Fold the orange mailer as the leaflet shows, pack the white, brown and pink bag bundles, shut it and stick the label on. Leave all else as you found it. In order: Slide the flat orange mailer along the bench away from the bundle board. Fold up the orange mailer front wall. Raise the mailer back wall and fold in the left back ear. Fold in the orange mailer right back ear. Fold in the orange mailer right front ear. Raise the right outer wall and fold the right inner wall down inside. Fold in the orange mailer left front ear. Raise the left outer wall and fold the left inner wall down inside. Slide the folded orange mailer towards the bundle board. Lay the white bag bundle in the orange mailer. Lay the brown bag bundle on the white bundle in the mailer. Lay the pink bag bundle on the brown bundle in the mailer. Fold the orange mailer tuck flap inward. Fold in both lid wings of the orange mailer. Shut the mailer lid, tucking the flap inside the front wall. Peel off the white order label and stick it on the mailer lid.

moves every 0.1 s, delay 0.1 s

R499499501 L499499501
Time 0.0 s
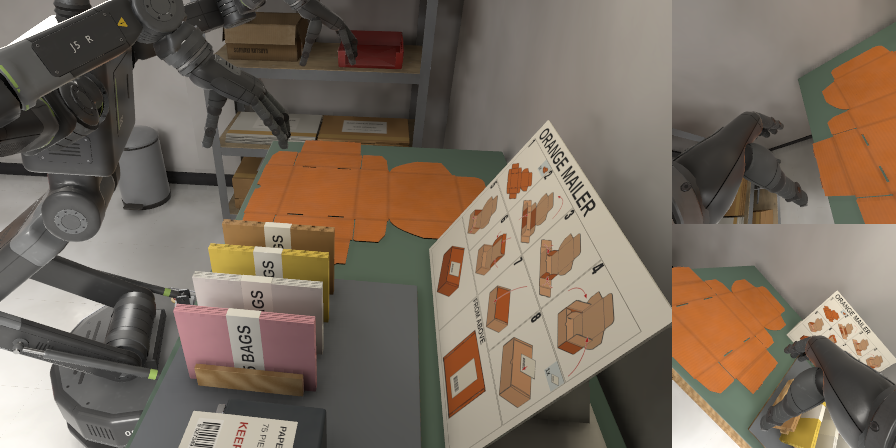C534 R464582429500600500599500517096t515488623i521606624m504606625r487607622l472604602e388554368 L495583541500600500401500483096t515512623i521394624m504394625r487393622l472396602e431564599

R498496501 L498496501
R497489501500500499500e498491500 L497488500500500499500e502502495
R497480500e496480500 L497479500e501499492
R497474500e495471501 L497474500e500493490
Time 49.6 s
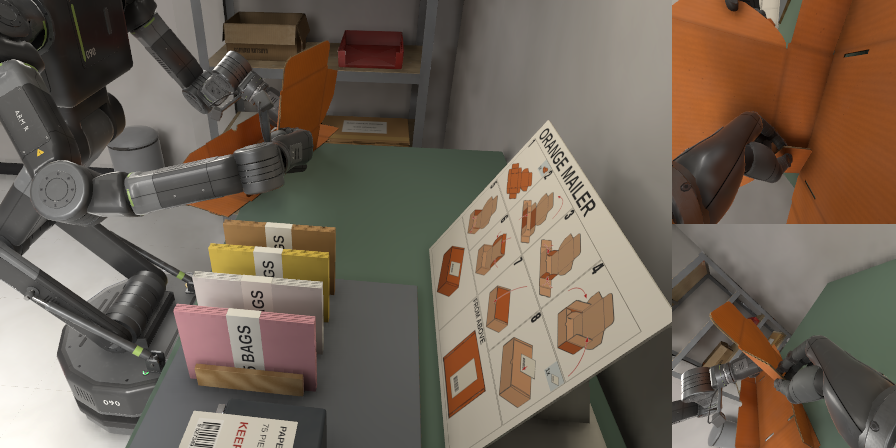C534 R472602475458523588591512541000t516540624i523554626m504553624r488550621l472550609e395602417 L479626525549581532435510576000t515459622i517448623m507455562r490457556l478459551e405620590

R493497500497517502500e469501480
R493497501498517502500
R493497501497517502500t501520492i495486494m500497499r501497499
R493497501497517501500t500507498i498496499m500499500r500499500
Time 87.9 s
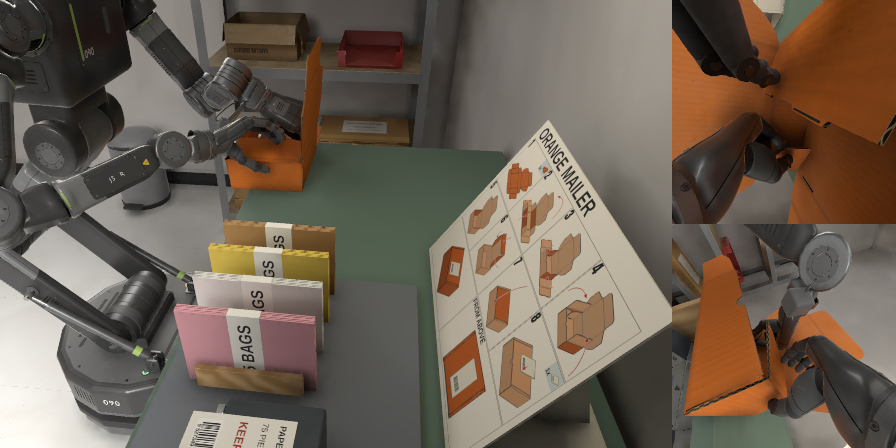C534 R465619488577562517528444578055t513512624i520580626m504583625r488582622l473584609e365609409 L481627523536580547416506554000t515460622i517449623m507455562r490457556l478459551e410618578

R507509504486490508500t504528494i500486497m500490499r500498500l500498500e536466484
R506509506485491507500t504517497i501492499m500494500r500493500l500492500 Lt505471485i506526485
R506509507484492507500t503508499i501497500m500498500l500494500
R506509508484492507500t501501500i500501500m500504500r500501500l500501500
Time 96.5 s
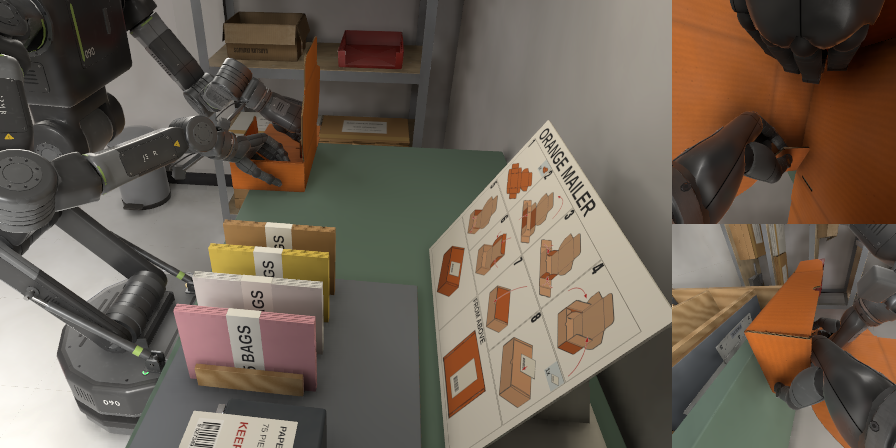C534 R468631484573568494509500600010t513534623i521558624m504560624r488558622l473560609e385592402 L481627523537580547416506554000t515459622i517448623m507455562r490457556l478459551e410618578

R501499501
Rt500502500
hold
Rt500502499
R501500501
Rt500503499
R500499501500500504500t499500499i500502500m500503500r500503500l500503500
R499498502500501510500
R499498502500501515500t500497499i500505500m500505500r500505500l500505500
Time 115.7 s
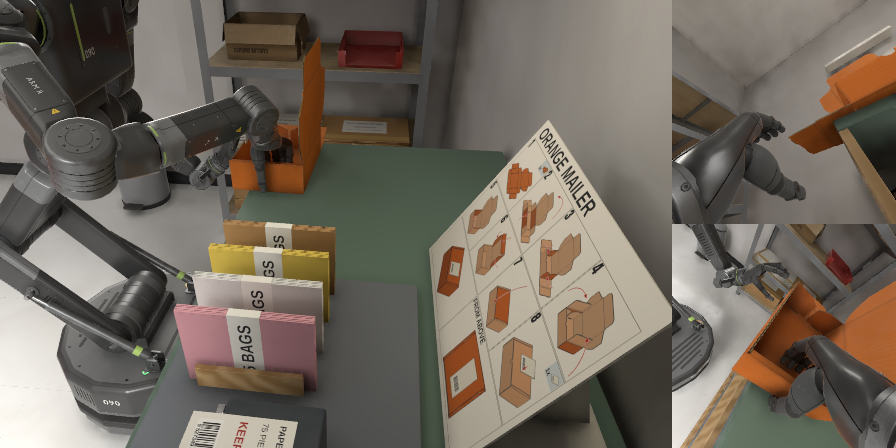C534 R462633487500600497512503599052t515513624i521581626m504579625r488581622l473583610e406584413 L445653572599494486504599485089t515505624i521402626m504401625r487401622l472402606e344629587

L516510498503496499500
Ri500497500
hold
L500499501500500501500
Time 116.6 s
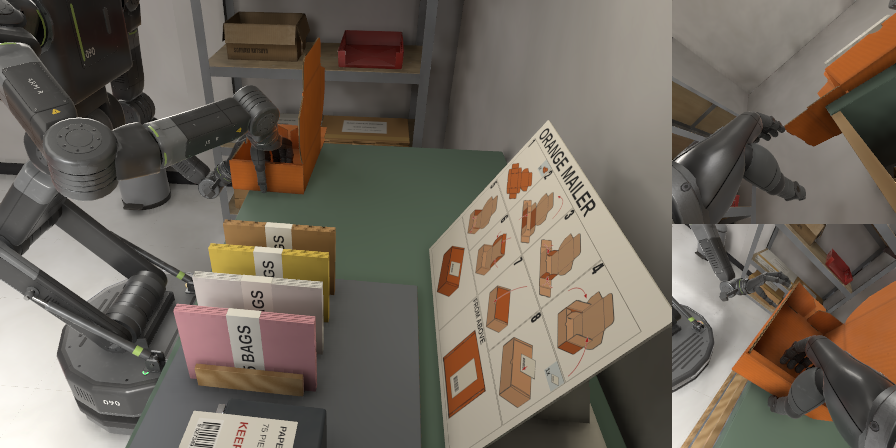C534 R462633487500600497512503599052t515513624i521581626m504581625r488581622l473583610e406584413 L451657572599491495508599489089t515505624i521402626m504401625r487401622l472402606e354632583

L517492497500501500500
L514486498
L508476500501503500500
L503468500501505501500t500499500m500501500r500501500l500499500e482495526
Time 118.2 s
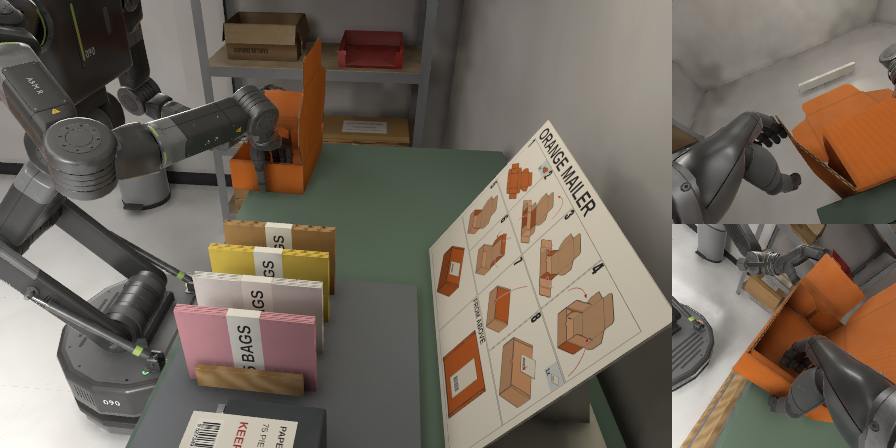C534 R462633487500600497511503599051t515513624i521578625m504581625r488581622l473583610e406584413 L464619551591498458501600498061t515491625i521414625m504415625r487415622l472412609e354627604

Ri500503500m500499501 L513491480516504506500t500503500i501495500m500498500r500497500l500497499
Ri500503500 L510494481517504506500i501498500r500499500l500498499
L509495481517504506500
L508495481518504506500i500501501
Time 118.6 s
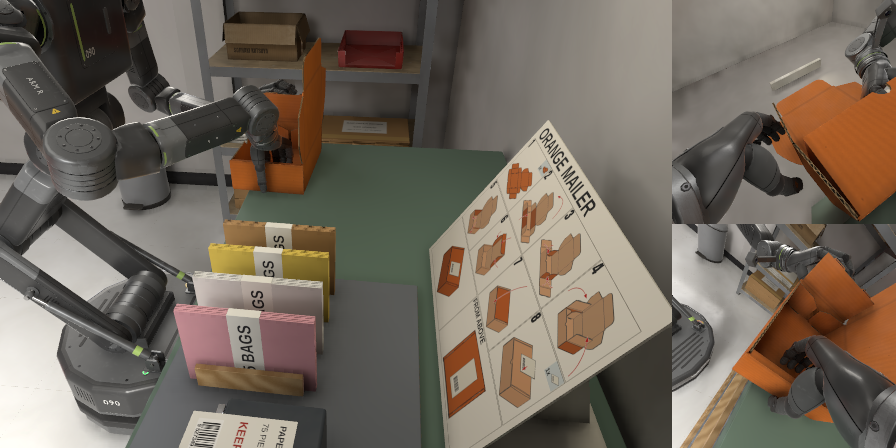C534 R462633487500600497511503599052t515513624i521580625m504581625r488581622l473583610e406584413 L470615542588516455493597522072t515496625i521406625m504411625r487410622l472408608e361626609

L504497485518504506500t500495500i500505501m500502500
Rm501499501 L502499488518504506500t500490500i500508501m500503500r500501500l500501501
Ri501501501 L501501489517505506500t501484499i500510500m500505499
L500502490517506505500t501485499i500511500m500505499r500502500l500502501
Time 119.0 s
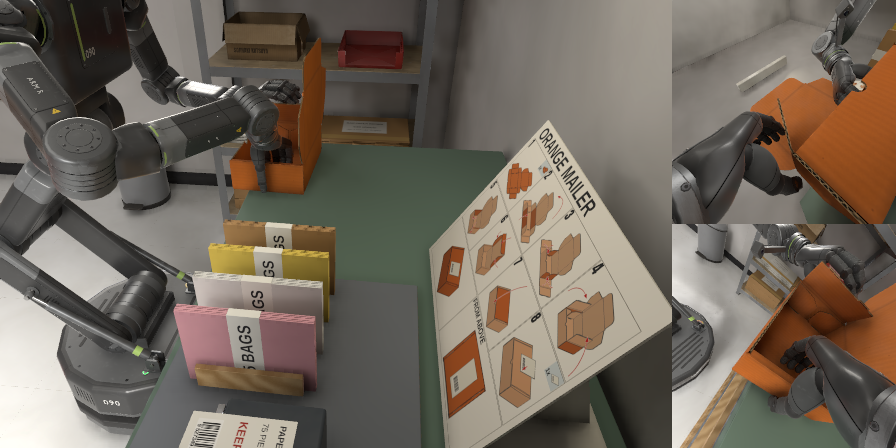C534 R462633488500600497511503599052t515513624i521581625m504580625r488581622l473583610e406584413 L472615536583536457487587547066t515492625i521409626m504412625r487410622l472408608e369622616

L501503492517506505500t500507500i501502500m500499500
Ri500501500 L501502492517507505500i501501500m500498501r500502500l500502500
L502504492517508504500t502510500i501499500l500501500
L503505494517508504500t501503500i501500500r500502500l500501500
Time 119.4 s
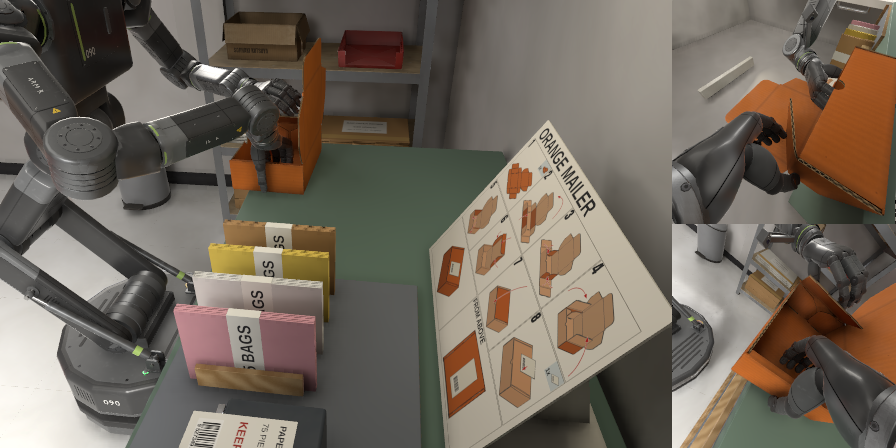C534 R462633488500600497512503599052t515513624i521580626m504580626r488581622l473583610e406584413 L472616532576552461486571569061t514491625i520415625m504414625r487412622l472411609e382612627

L503506496516509504500t500493500i501502500m500502500r500503500l500502500
L503507497516510504500t501484499i500507500m500504499r500505500l500504500
Rm499500500 L503508497516509504500t501474497i500513499m500507499
L503509497516509504500t503465492i500519498m500509498r500504500l500504500
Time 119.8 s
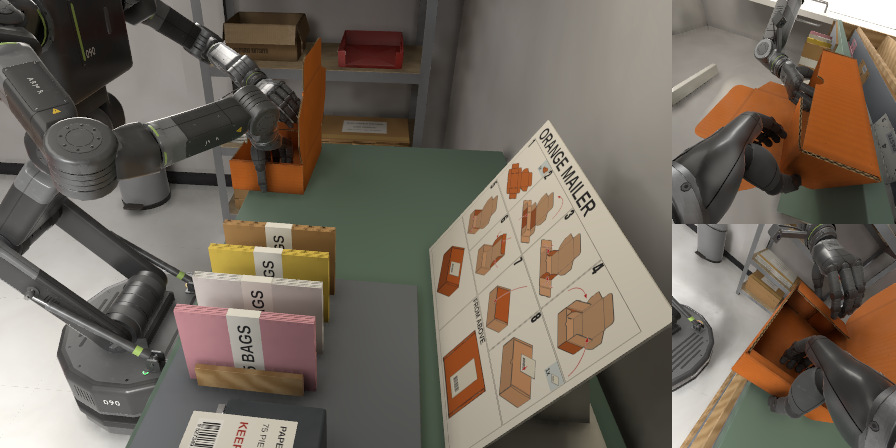C534 R462633488500600497512503599052t515513624i521581626m504580626r488581622l473583610e406584413 L472620531568565466493551586058t515489624i520415625m504415625r487416622l472414609e400595635

L503508496516509503500t503472494i500514498m500506499
Ri500502500 L502506494517508502500i500513498m500509499r500504500l500504500e529470492
Rm500502501 L501505492517507502500t503490498i500508499m500506500r500509500l500509500e527476488
Ri500504501 L500507492517507503500t502496500i501504500m500502501r500507500l500507500e527477485
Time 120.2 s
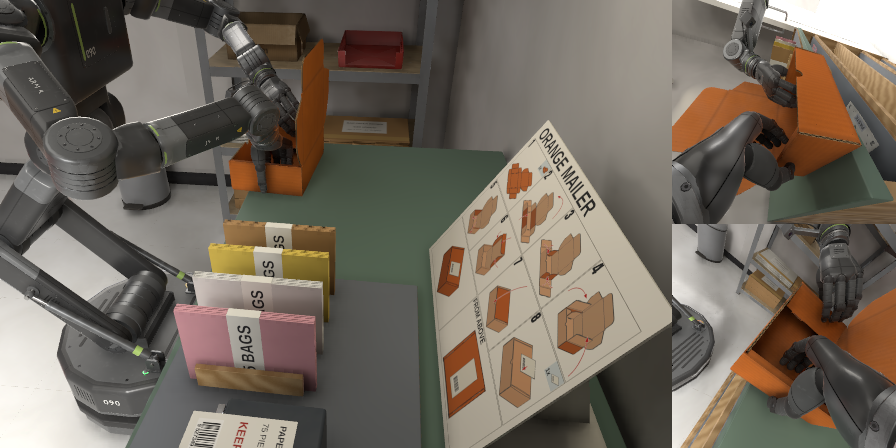C534 R462633487500600496512504599051t515512624i521578625m504579625r488581622l473583610e406584413 L474623532562575477502528596030t514472622i520427625m504425624r487420622l472418609e414578635

Rt500502500i500504501m500503501 L501509494515508505500t501499500i500499500m500497500r500499500l500499500e525475485
L502510497513509508500t501506502i501497501m500500501r500502500l500501500e523474484
Ri500505500m501503500 L503509500513509509500t502501501i501500501m500500501r500506500l500506500
L503508501512509508500t502495500i501505500m500502501
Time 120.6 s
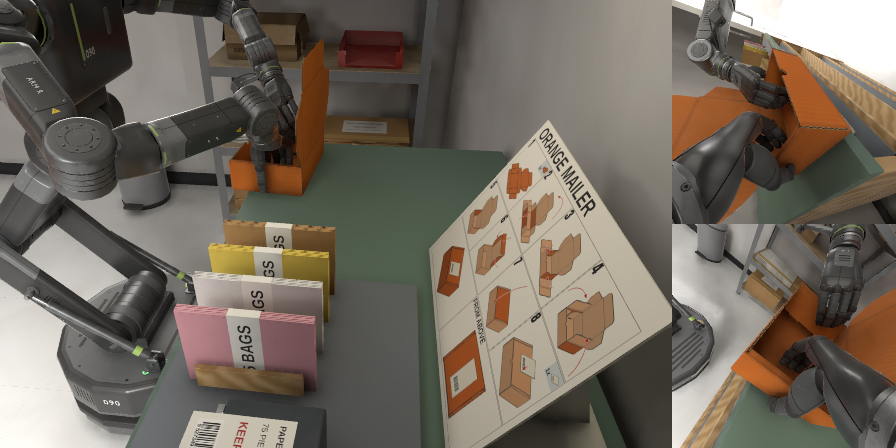C534 R462633487500600496512504599052t515513625i521579626m503579625r488581622l473583610e406584413 L475626531554583489512506599032t514474623i520427625m504426624r487425622l472423609e424567629

Rm501503500 L503507502508510509500t501495499i501505499m500501500
L503506504503510510500t500495499i500505499m500502500r500503500l501503500
Rm500502501 L502504504500509509500i500504500m500502500r500503500
L500502503499507506500t500496500i500504500l500502500
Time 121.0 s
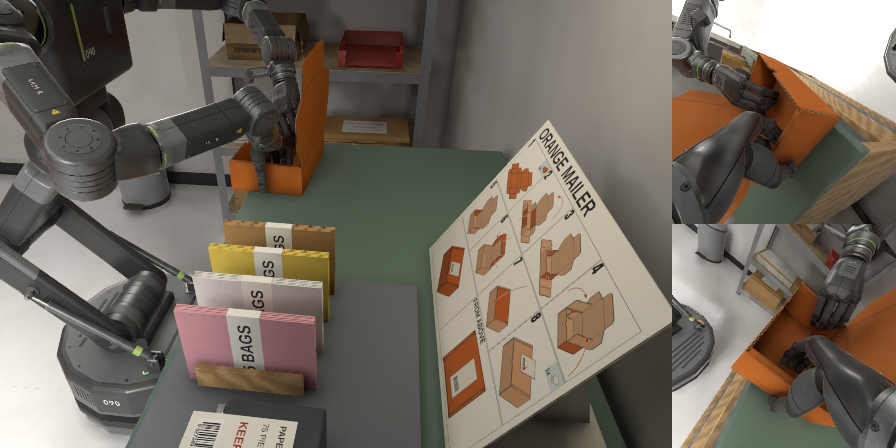C534 R462633487500600497512503599052t515513625i521580625m504581625r488581622l473583610e406584413 L476629532542591492526497597027t515471623i521430625m504428625r487432622l472430609e430562624

L499502503498504503500t500495499i500506499m500502499
L499502504498502502500t501494499i501507499m500503500r500502500l500502500
Rm500501501 L499502504498501501500t501494498i501509498m500503499
Ri500504501 L499502504498501501500t501494498
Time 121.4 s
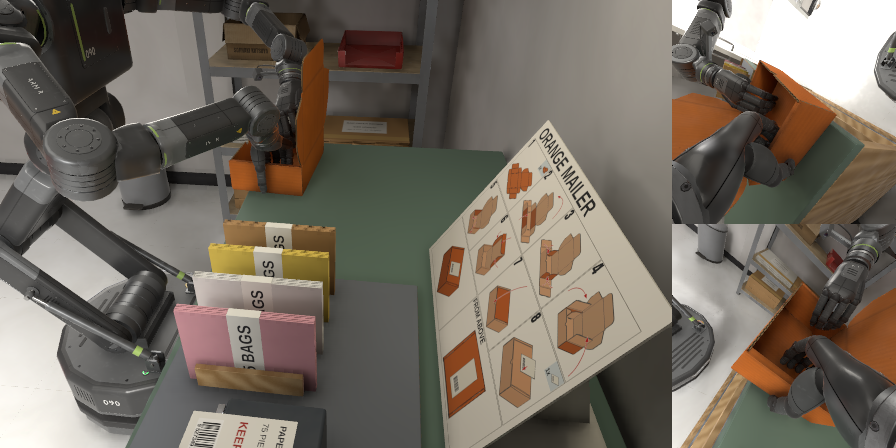C534 R462633487500600497511503599053t515513625i521580625m504581625r488581622l473583610e406584413 L476630533535593487533501595022t515467623i520429625m504431625r487435622l472432609e429564624

L499503505498501501500t500493498i500511498m500502499l500501500
Rm499500501 L499503505497501501500t500493498m500502500
Rm499499501 L499503504496501501500t500492498i500512498
L500503504494500501500t501492497i500514497m500503499
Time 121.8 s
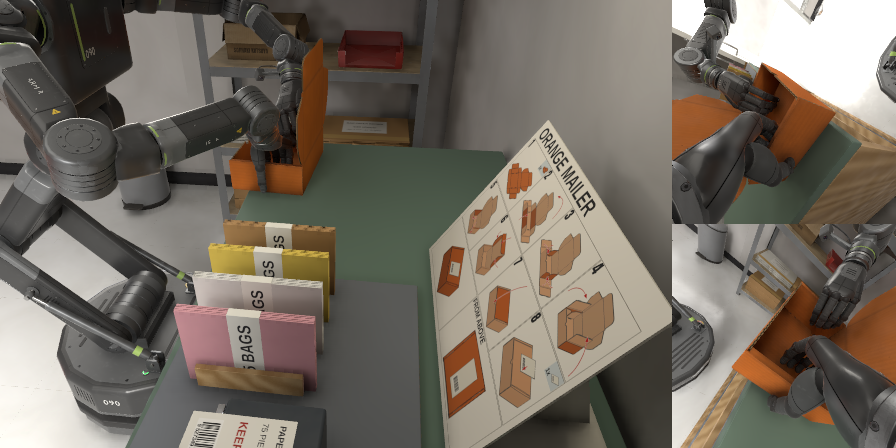C534 R462633487500600497511503599053t515514625i521581626m504582625r488581622l473583610e406584413 L476630534534592483534505594020t516466622i520429625m504432624r487436622l472434609e428566625

Ri501503500m499498501 L500503504493500501500t501491497m500504499
Rm499498500 L500502504492500501500t501489497i500515496m500505499r500502500l500501500
L500502503493500501500t501489497i500516496
Ri500502500 L500502503495500501500t502488496i500517495m500506498r500504498
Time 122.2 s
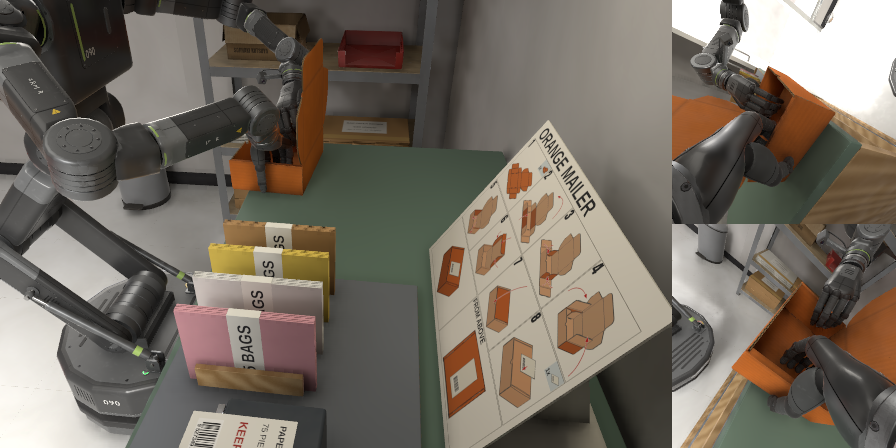C534 R462633487500600497511503599053t515514625i521581626m504582626r488581622l473583610e406584413 L476630534532591472534516593018t515464622i520430626m504432625r487436622l472434609e425571627

L500502503497500501500t502487495e497503502
Ri500502500 L500502502498500500500t502486495i500518495m501507497r501505498
Rm500498501 L499501502t503486495i500519495r501504499
L499501502
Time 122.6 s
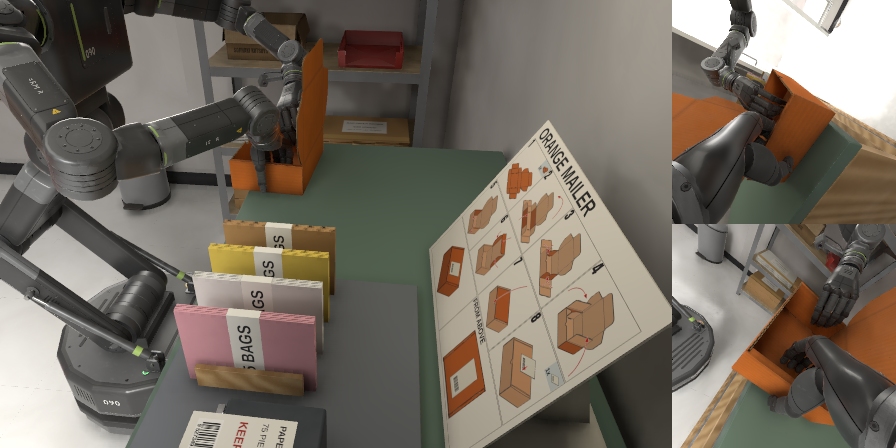C534 R462633487500600497511503599052t515514625i521581626m503581625r488581622l473583610e406584413 L476630534531589467534521591017t515463622i520430626m504433625r487436622l472435609e424572628

Ri500501500 Lt503484494i500520494m500508497
Rm501498500
Lt503482493i500521493r500505498
L499500502498500501500
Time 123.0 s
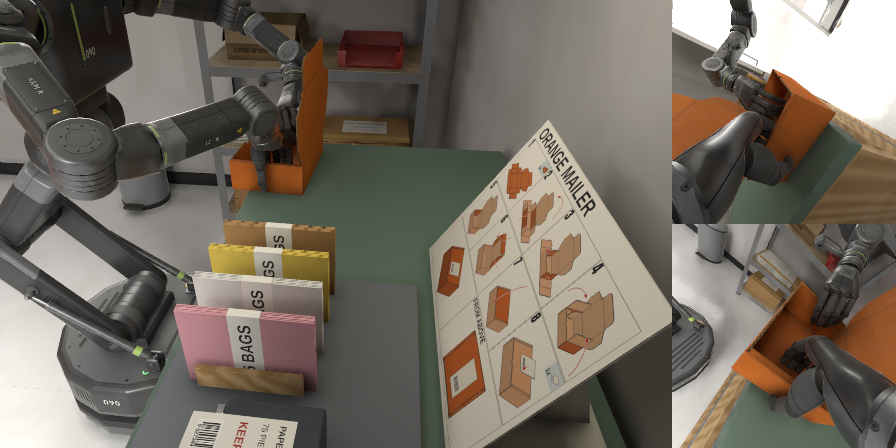C534 R462633487500600497511503599052t515514625i521581625m504581625r488581622l473583610e406584413 L476630534532589467534522591017t515463622i521430626m504433625r488436622l472435609e423572628

L500499503496500501500t503480492i499522493m500509497
L500498503495500501500t504478491i499523493m500510497l500502500
L499497502495499501500
Lt504477490i500521493m501509497r501505499l500502500
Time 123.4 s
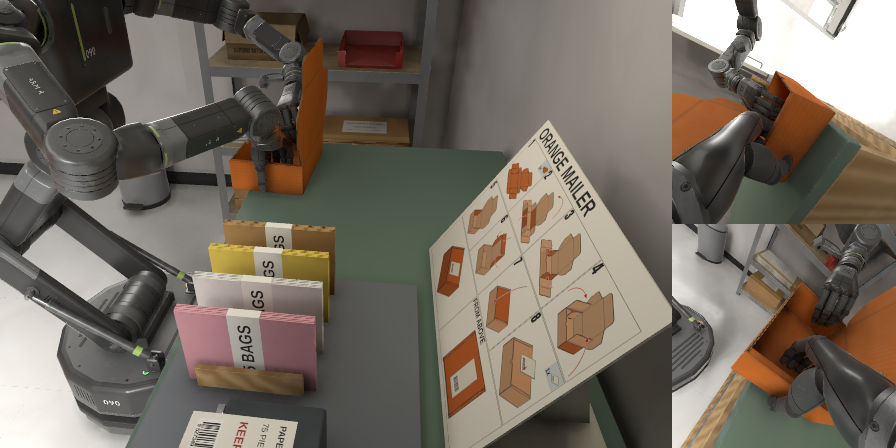C534 R462633487500600497511503599052t515514625i521581625m504580625r488581622l473583610e406584413 L476630535530588463534526590012t515462622i521434625m504435624r487437621l472436609e422574629

Ri499500500 Lt504476489i499520493m501508497l500502500
Rt500499500 L500497499t504475488i499518493m500507497r500504499l500503500
Rm500499501 Lt505474487i499517493m500507497r500504499l501503499
hold
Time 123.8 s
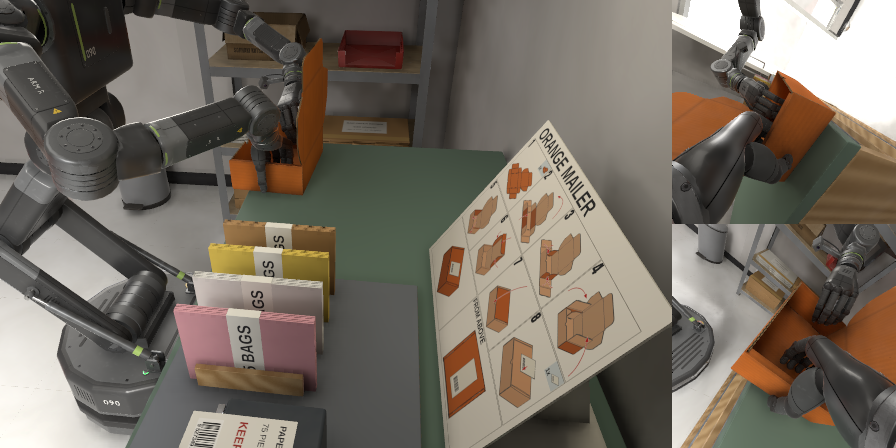C534 R462633487500600497511503599052t515513625i521581625m504580625r488581622l473583610e406584413 L476630535530587462533528590004t515460622i521441624m504440623r488440621l472438610e421575629

hold
L499499499501497493500t504479491i499513495m500504499
L499500498504494486500t503484494i499511497m500503500l500501500
Rt500501500m499500501 L499501498505492484500t502487495i499509497m500502499r500503499
L500502497504492484500t502490496i499508497m500502499r500503499e503479505
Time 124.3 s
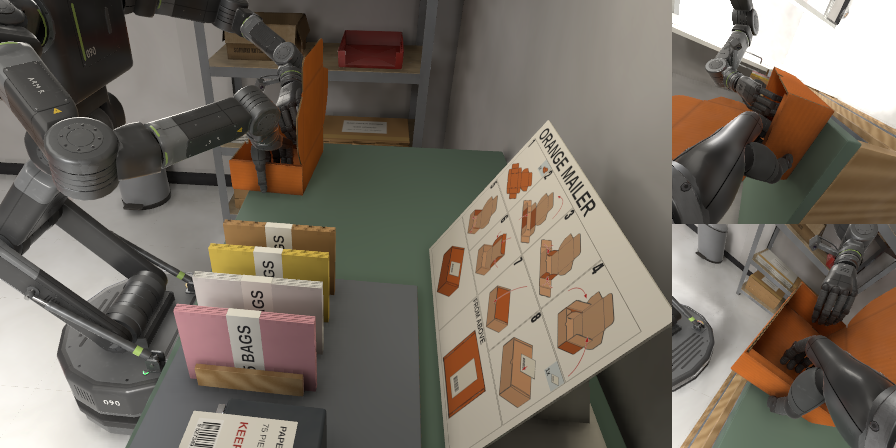C534 R462633488500600497511503599052t515513625i521580625m504579625r488581622l473583610e406584413 L476630535540585467532521592004t516460622i522441624m504440624r488440621l472438609e421573631

Rm500501501 L500502497503494487500t502491497i499507498
L500502498502496491500t501493498i499506499
L500502498502496493500t501493498i499505499m500501500l501501500
L499502498502497493500i499504499
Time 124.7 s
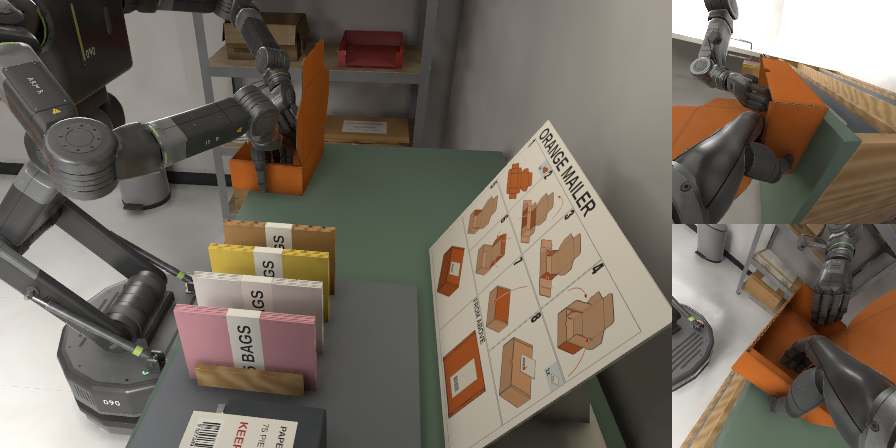C534 R462633487500600497512503599052t515513625i520581625m504579625r488581622l473583610e406584413 L476630535559577475526511596005t516461622i521441625m504440624r487440621l472438609e423565632

Ri501500501 L499503498502497492500t501493498r500502499
Rm500502501 L500504497503495489500i500503499l499500500
L501504498504493487500
L502505499503494491500i500502499
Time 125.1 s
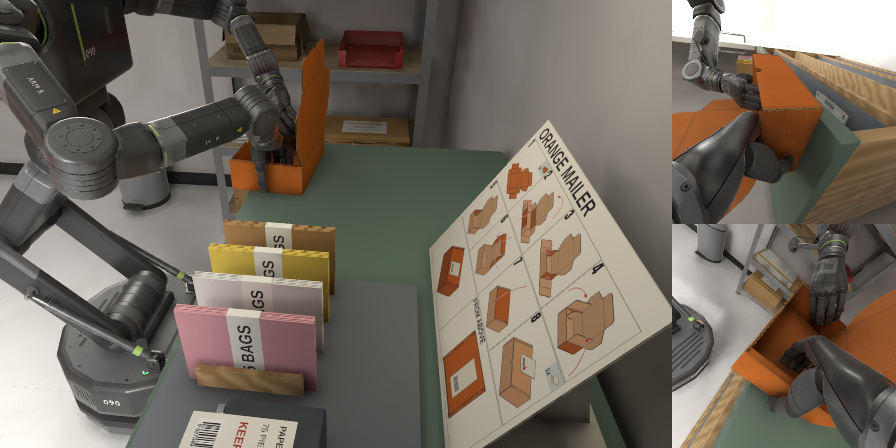C534 R462633487500600497512503599052t515513625i521580626m504579625r488581622l473583610e406584413 L476631534569570481522504597006t516462623i520442625m504440624r487441621l473439609e418574633

Rt499501500i501500500m500503500 L502507499502497496500r501501500l500501500
L502509500501499498500t501492498i500503499m500501500
L502512500
L502514500
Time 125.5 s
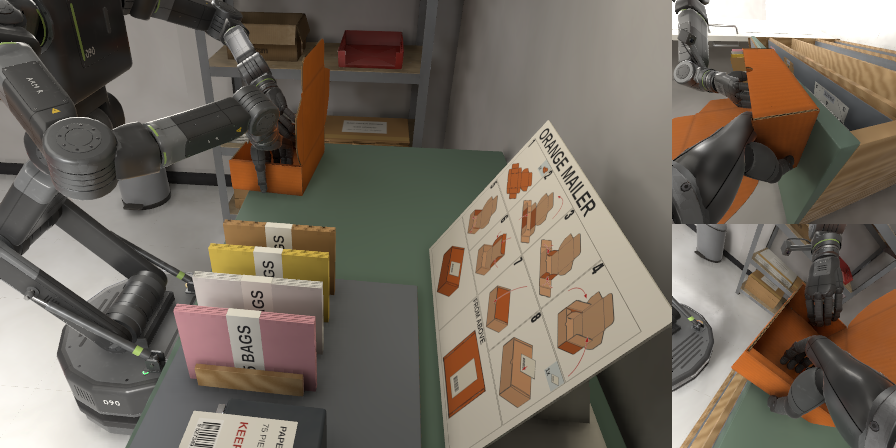C534 R462633487500600496512504599052t515513625i521581626m504580625r488581622l473583610e406584413 L477631534575564486517501598006t516462623i520442624m504440624r488441621l472439609e415581633

L502515501501500498500t501491497i500504499
L502515501
L502514501
Rt501500500 L503510501501499499500t502490497
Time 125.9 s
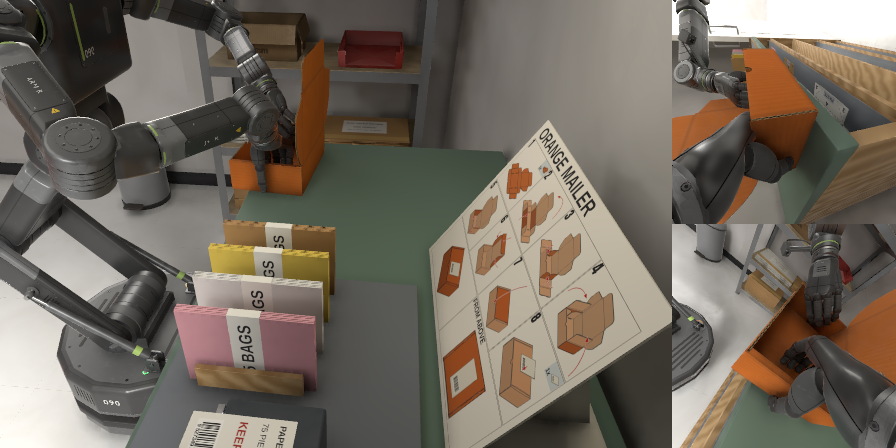C534 R462633487500600496512504599053t515513625i521581625m504581625r488581622l473583610e406584413 L477631534575565486518501598006t514463623i521443624m504441624r488441621l473440609e415581632

Ri502499500 L503505501502499501500t501492498i500502499
L503501501502500502500t501498500i500501500
Rm501501501 L503497501501500502500t500501500i500500499m500499500r500499500l500499500
Rt499500500i501499500 Lt500502500i500499500r500498500l500498500
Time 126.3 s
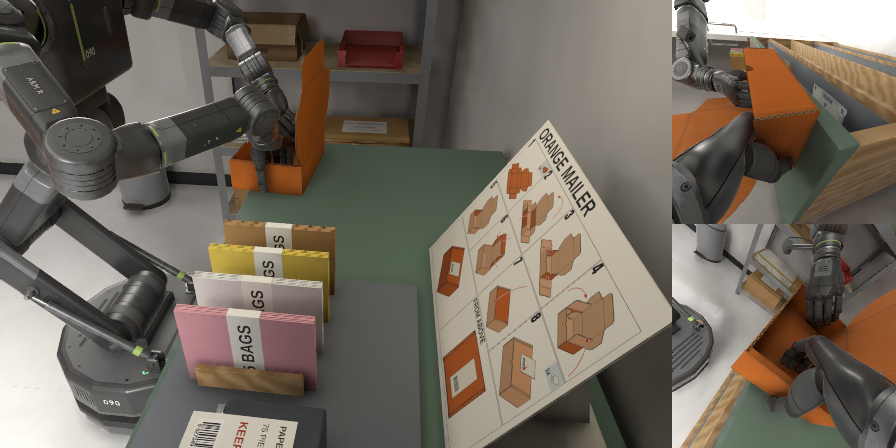C534 R462633487500600497512503599053t516513625i521581625m504581625r488581622l473583610e406584413 L477631534573568487517500598006t514463624i521442624m504441624r488441621l473440609e417579632

Lt500502500i500499500m500498500r500498500l500498500
L500500500
Rm500501501 Lt500501500l500499500
hold
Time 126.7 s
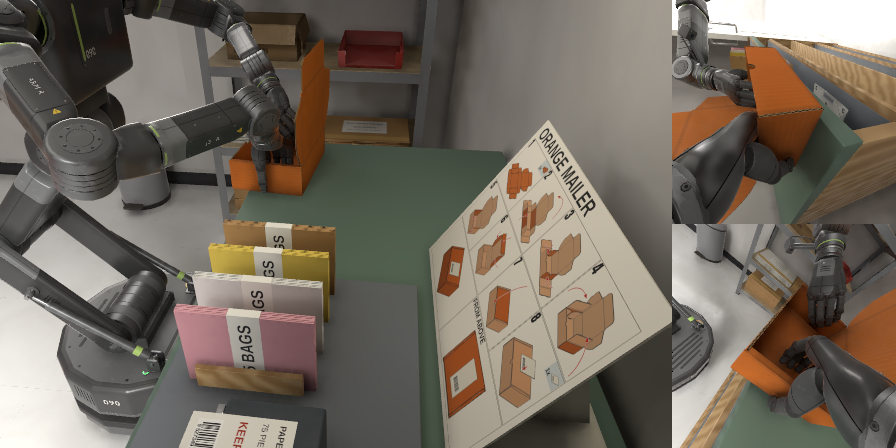C534 R463633487500600497512503599053t515513625i522581625m505581625r488581622l473583610e406584413 L477631534572568487517500599010t515465624i521440625m504439624r488439621l473438609e417578632

Ri499499500
R497501498t500499500i499500501m499502501r500501500l500501500 L501499500500501500500t501497501i500498501m500503501r499504500l500505500
R497492498 L503499499500502500500
R497482499r500501500 L504499499500502500500t500497500m500504500r500505500l500505500
R496473500i500501500 Lt500501500i500499500m500505500r500499500l500505500
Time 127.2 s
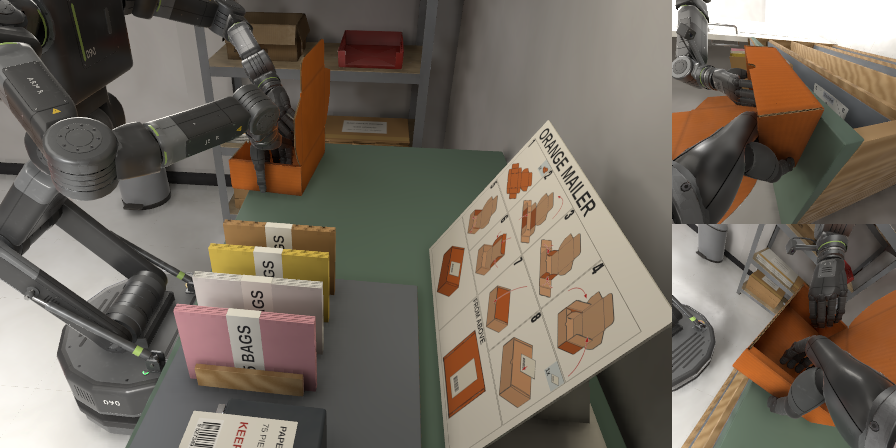C534 R462632487499600496512504599054t515512625i521581626m504582626r488581622l472584610e406583412 L478631534572568486519500598010t515464625i521439625m504441625r487441622l473441609e418578632

R495470496t500501500i500500499m500498499r500499500l500499500 L500500496t500496499i500502500m500501500r500501500l500502500
R495467490 L499500491t501490497i500505499m500500499
R496465484500499500500t500502500i500499500r500498500l500498500 L500500485500499500500t502484495i500507498m500501499r500502499l500499500
R498465478500498500500t500507500i500497500m500498500r500499500 L502500481500498500500m500503498r501502499
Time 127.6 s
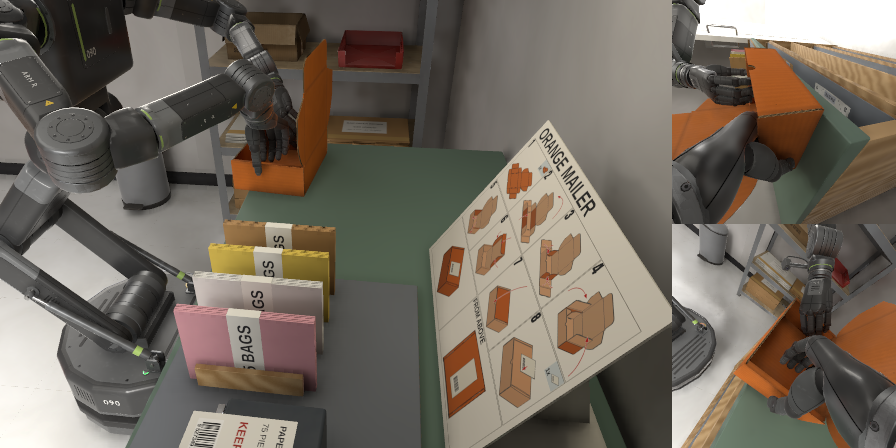C534 R460620485500600495512505599053t515513625i521581625m504581625r488581622l473583610e406578410 L479631532572568486519500598008t515464625i521440625m504442626r487442622l472443609e419578630

R497470476500505500500t500501500i500499500m501500500r500498500l500498500 L502500478i500505498m500504498r501502499l501502499
R495479475500517500500t500505500i500497500m500498500r500499500 L502500475500498500500
R494485474500525500500t500499500i500499500m500498500r500498500 L502500472500498500500m500503499
R494486473501528499500t500504500i500498500m500499500l500499500 L503500471500498500500r500501500l500501500
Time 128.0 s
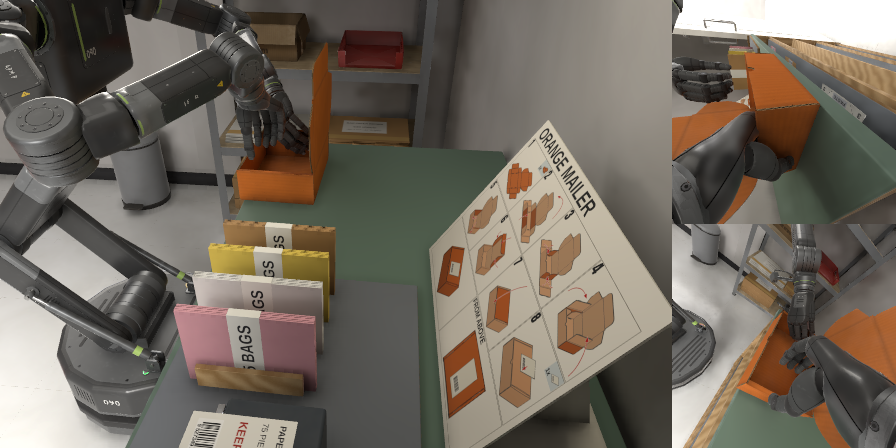C534 R459607475499600495521505598048t515516625i521579625m504580625r488579622l473581610e401572403 L480631523572568488517500599005t515462624i521442625m504442625r488443621l473444609e423583623

R494487474501528499500t500499500m500498500r500498500e472486479 L503500471500498500500
R494487475501527499500l500499500 L503500471500498500500
R494486476500527499500t500502500i500499500m500499500r500498500l500498500 L503500472500498500500
R494486475500528500500t500507499i500497500 L503499474499498500500
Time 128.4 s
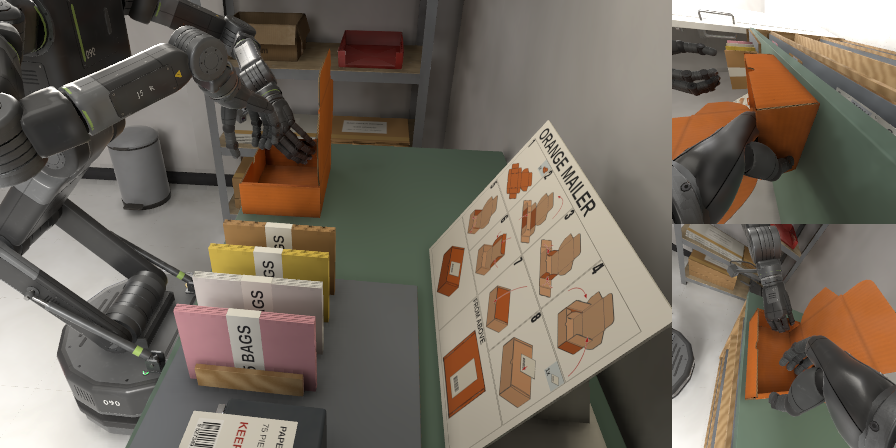C534 R457602463499600497560503580045t515517625i521577625m504577625r488577622l472580610e389567393 L482631510572569490514499599005t515462624i521442625m504442625r488443622l472444609e428588612

R494486475501528500500t500501500i500499500r500498500l500498500 L502499476499498500500
R494486475501528499500t500504499i500496500m500497500 L502500477
R494487476500527499500t500498500i500499500m500498500 L502500480500499499500
R495488477500527499500t500502500i500498500m500499500r500499500l500499500 L501499484
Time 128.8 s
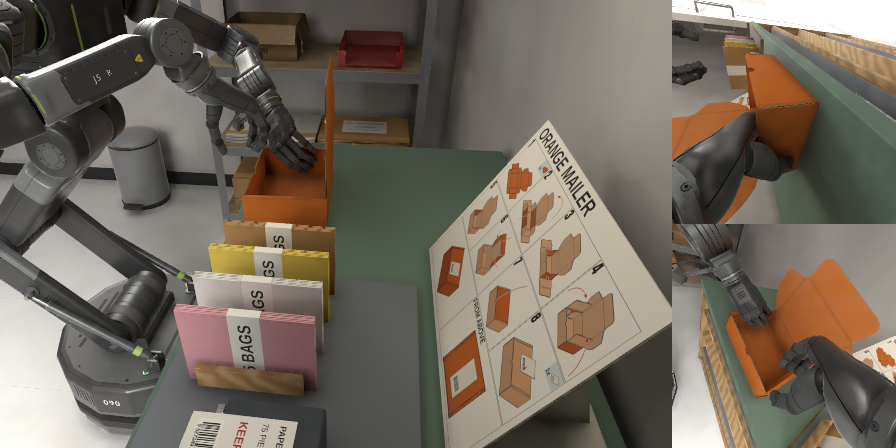C534 R455596452499600498587502549039t515521624i521574625m504576625r488575622l472578610e378562388 L483631499572569492511500599005t515462624i521442625m504442625r488443622l472444609e431592601

R496489478500528500500t500498500i500500499m500498500l500498500 L501499489499499500500t501494498i500502499m500501499
R498490479500528500500t500499500i500500499 L501498496499499501500t499500500i500501500m500501500r500501500l500501500
R500491480500527500500t500499500i500500501r500499500 L501496501500500502500t500501500i500499500m500499500r500499500l500499500
R501492481500528500500i500500501 L501495502500500502500t500501500i500498500m500498500r500498500l500498500
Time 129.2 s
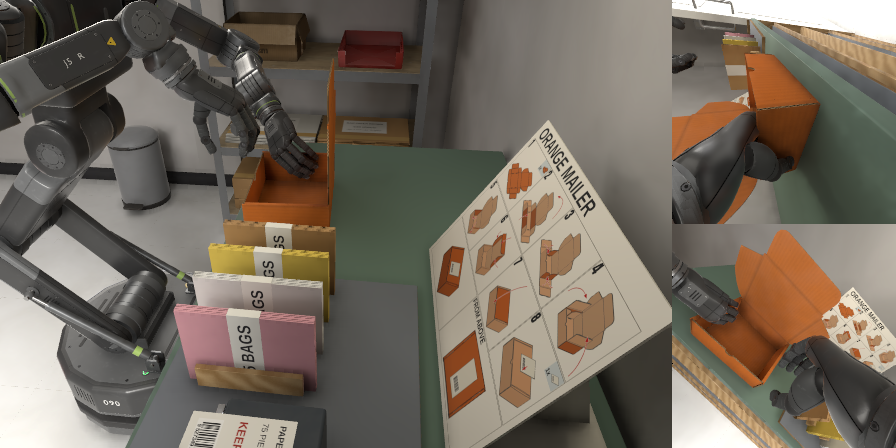C534 R453592442499600499600501509038t515521624i521573625m504574625r488574622l472576610e373560386 L484631494572569493510500600006t515463624i521442625m504442625r488443622l472444609e432593596

R501493483500528499500t500501500i500501500 L500494501500500503500i500499500m500499500r500499500l500499500
R502494484500527499500i500499499 L499493501500500504500i500499500m500499500r500499500l500499500
R504495484500527500500i500499500e512499503 L499488501500500505500t500506500i500495500m500495500r500494500l500494500
R505496484499528500500 L499482501501500508500t500513500i500489500m500489500r500488500l500487500
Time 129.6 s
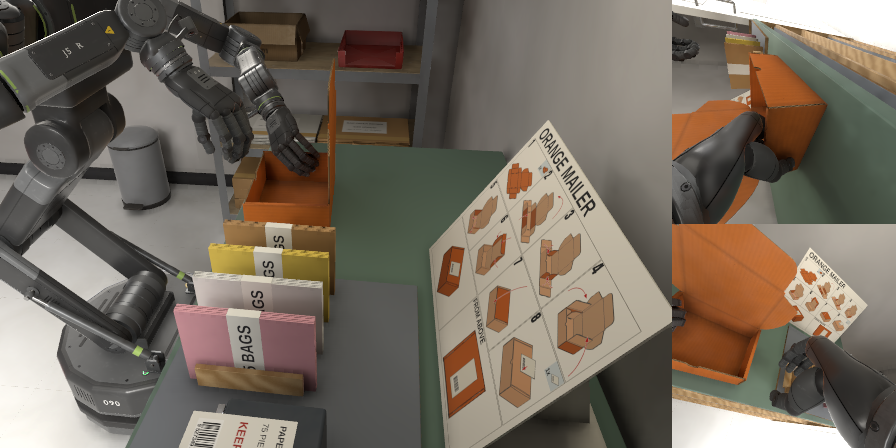C534 R454589433500600500595500468037t515521624i521573625m504573625r488574622l472576610e376560387 L484629494569572493510500600009t515465624i521440625m504440625r488441622l472442609e433590596

R505497485499528500500t500502500r500499500l500499500 L499474501501500512500t500506500i500495500m500496500r500495500l500493500
R506498486500527500500t500500501m500499500 L499466501501500516500t500507500i500493501m500494500r500494500l500491500
R506498486500528500500 L498462504501497518500t500505500i500495501m500495500r500495500l500493500
R506499487499528501500t500499500e522497509 L495464509499493519500i500497500
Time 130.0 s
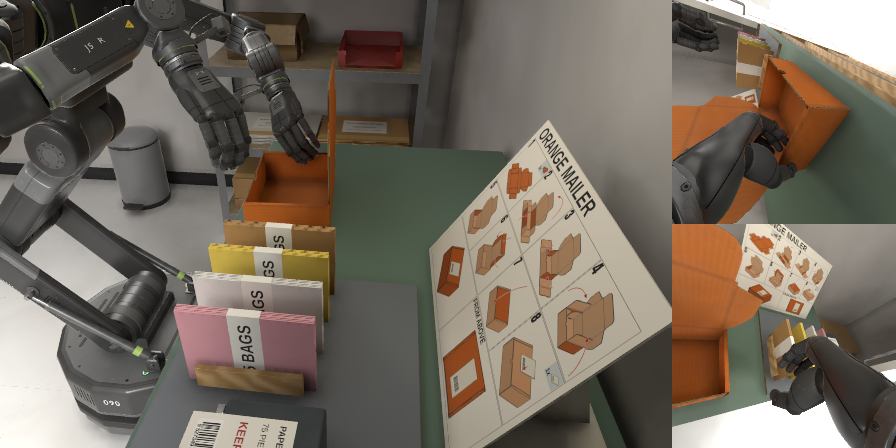C534 R457588426500600500573500432036t515522624i521572626m504573625r488573622l472575610e383560390 L484619494556583494510500600027t515474624i521431625m504433625r488432622l472431610e438580595

R507499487499527501500e519488507 L492472515497488518500
R507498487499527500500e517483507 L491477521495483517500
R507498487500528500500e514475506 L490479525494480517500
R507499487500527500500e514470507 L489482526494479517500
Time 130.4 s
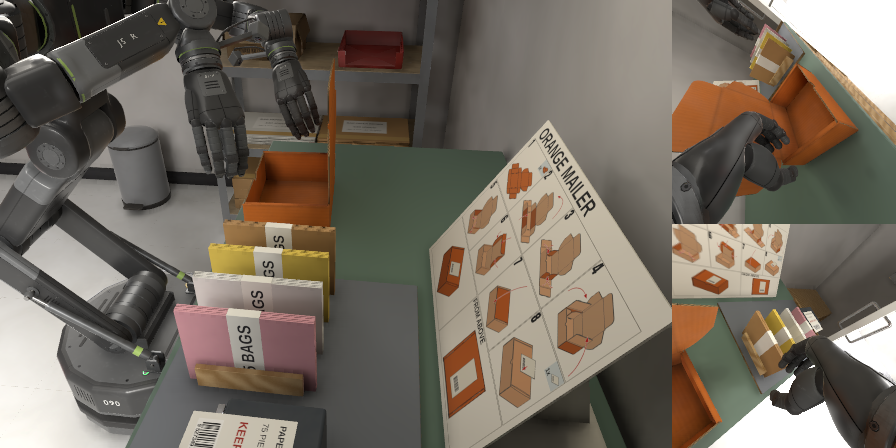C534 R460588420500600500539500408036t515521624i521572626m504572625r488573622l472575610e392556393 L480607500532595498492505600035t515478624i521428625m504428625r488427622l472425609e440573598

R507498486499527500500e513469508 L490484526493478517500
R507499486499528500500e515471511 L491485527492479517500
R505498490499522499500e513481510 L493486529491480516500
R502498496500510499500e505492504 L495488532490480515500
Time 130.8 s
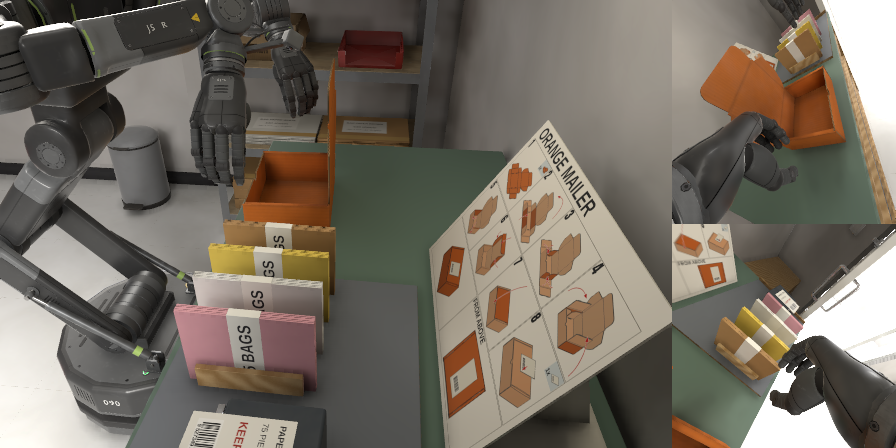C534 R464588413499600500498500400036t515521624i521572626m504572625r488573622l472575610e398543397 L475600511508599494459509591035t515478624i521428625m504428625r488427622l472425609e436573608

R499499500500502500500 L498490534488480514500
L500490535486481512500e476502535
L502493538485481512500
L505495540483481511500
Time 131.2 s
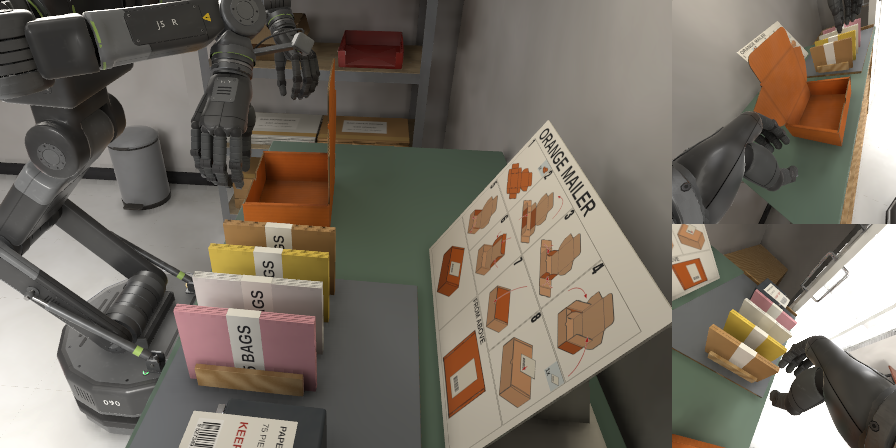C534 R464588412500600500488500401036t515521624i521572626m504572625r488573622l472575610e399541398 L473595525492597475432513572035t515478624i521428625m504428625r488427622l472425609e428574622

L506497539482481510500
L506497539482481510500
L505497539483481510500
L504496539482481510500
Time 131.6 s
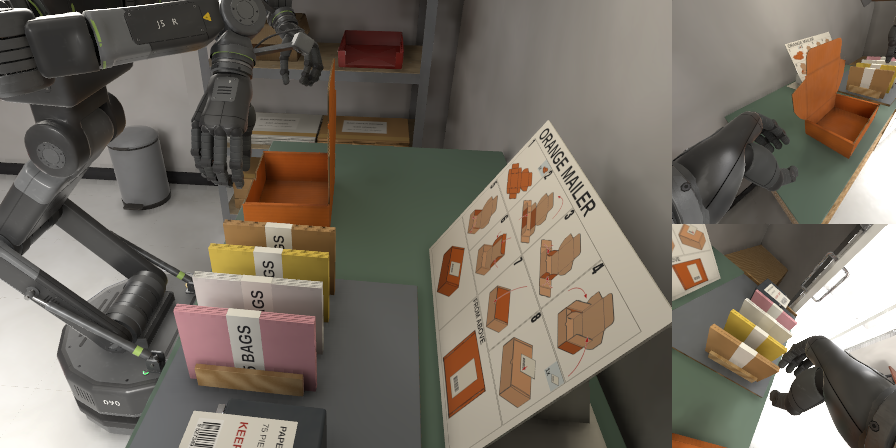C534 R464588412500600500489500401036t515521624i521572626m504572625r488573622l472575610e399541398 L476593541488584448412516545035t515478624i521428625m504428625r488427622l472425609e413576637

L504496538482481510500
L504497538483481510500
L504498538483481509500
L504498538482481509500
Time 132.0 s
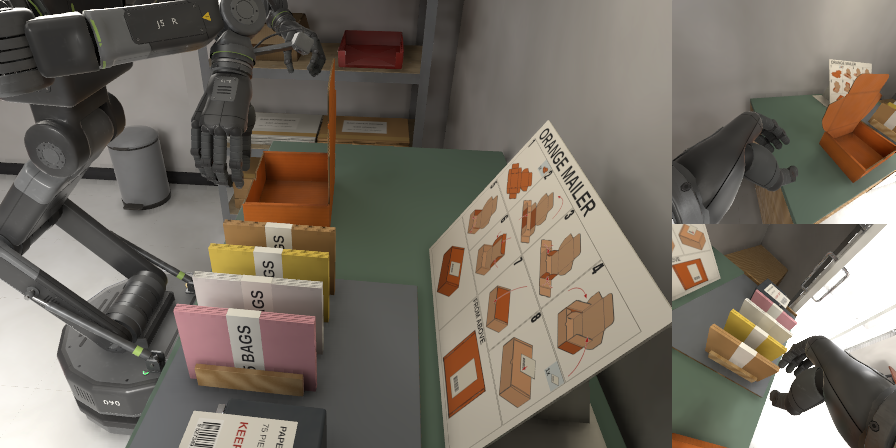C534 R464588412500600500489500401036t515521624i521572626m504572625r488573622l472575610e399541398 L478591557496566425401510514035t515479624i521428625m504428625r488427622l472425609e397572648

L502497528486486507500
L500498513493493504500
hold
hold
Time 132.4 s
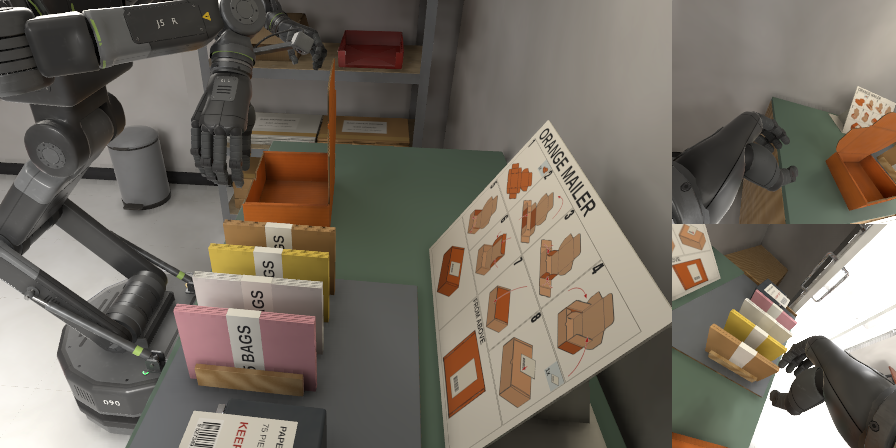C534 R464588412500600500489500401036t515521624i521572626m504572625r488573622l472575610e399541398 L480590568507549413400500492035t515479624i521428625m504428625r488427622l472425609e388566653

hold
hold
R498499500
R498499499 L498499499
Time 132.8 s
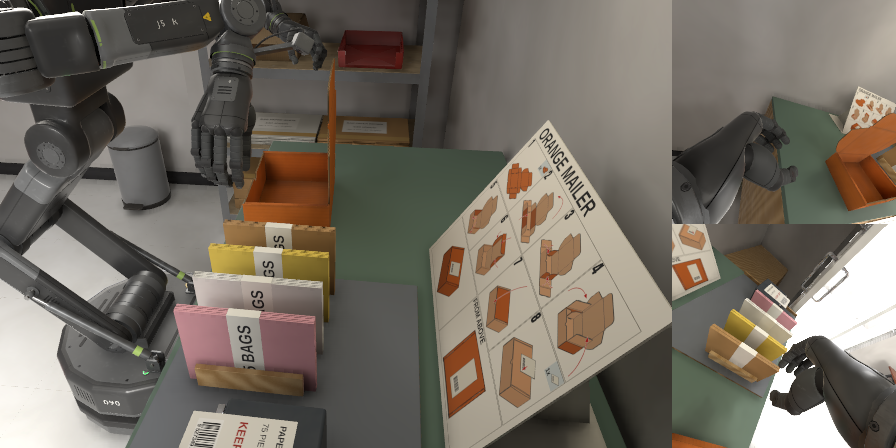C534 R464588412500600500489500401036t515521624i521572626m504572625r488573622l472575610e399541398 L480590568507550413400500492035t515479624i521428625m504428625r488427622l472425609e388566653

R498499499
hold
hold
hold
B500497500
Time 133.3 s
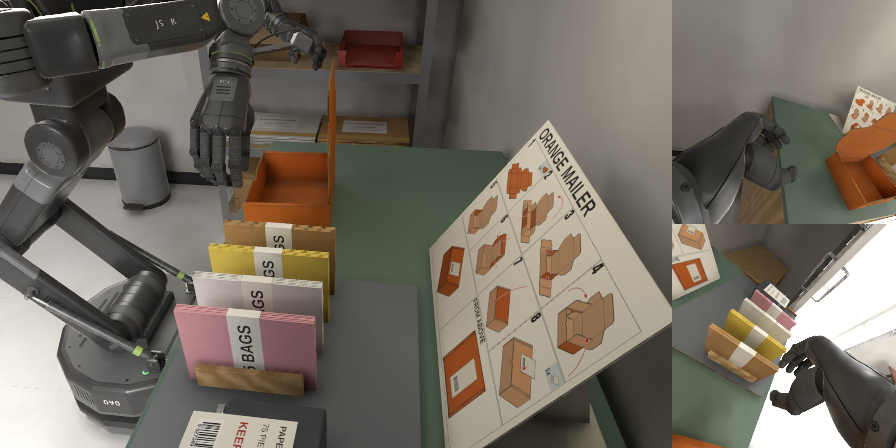C534 R464588412500600500489500401036t515521624i521572626m504572625r488573622l472575610e399541398 L480590568507550413400500492035t515479624i521428625m504428625r488427622l472425609e388566653

B499486500
B499472501
B498458501
L498496492 B498450500
